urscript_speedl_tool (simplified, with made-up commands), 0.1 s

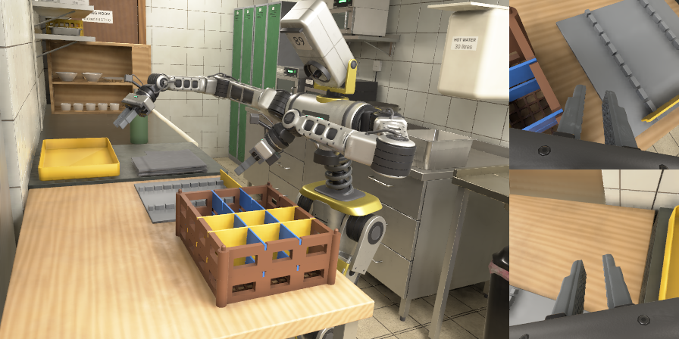R -437 270 1389, -50 64 -58, -76 0 65, 20. L -20 333 1143, -68 71 20, 28 0 96, 20. Base. Camera 497, 2 28 96, 100 -6 0

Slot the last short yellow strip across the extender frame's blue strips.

right: speedl(in_tool([0.000, 0.000, 0.000, 0.00, 0.00, 0.00]), a=5)
right: rq_move(208)
left: speedl(in_tool([0.069, 0.174, 0.068, -0.49, 0.00, 0.50]), a=5)
left: rq_move(208)
set_base([0.000, 0.000, 0.00])
